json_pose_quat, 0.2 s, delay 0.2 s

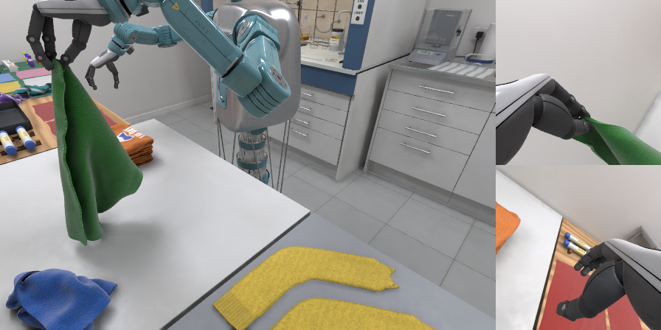R 569 -134 1023, 9 1 -100, 99 14 9, 60, tips 16 9 124, 21 84 125, 4 85 125. L 521 498 1248, 50 1 -87, -87 -2 -50, 0, tips 15 -36 125, 22 -50 125, 4 -49 126. Base. Camera 332 1098 1364, -23 -81 -54, -96 27 0
{"right": {"position": [0.569, -0.134, 1.023], "rotation": [0.027, 0.654, 0.755, 0.034], "gripper": 0.060, "thumb": [0.016, 0.009, 0.124], "index": [0.021, 0.084, 0.125], "middle": [0.004, 0.085, 0.125]}, "left": {"position": [0.521, 0.498, 1.248], "rotation": [0.185, -0.692, 0.674, -0.179], "gripper": 0.000, "thumb": [0.015, -0.036, 0.125], "index": [0.022, -0.050, 0.125], "middle": [0.004, -0.049, 0.126]}, "base": [0.000, 0.000, 0.000]}

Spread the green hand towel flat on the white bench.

{"right": {"middle": [0.004, 0.084, 0.125]}, "left": {"position": [0.490, 0.504, 1.273], "rotation": [0.186, -0.695, 0.671, -0.179], "thumb": [0.016, -0.050, 0.120], "index": [0.021, -0.040, 0.121], "middle": [0.004, -0.046, 0.124]}}
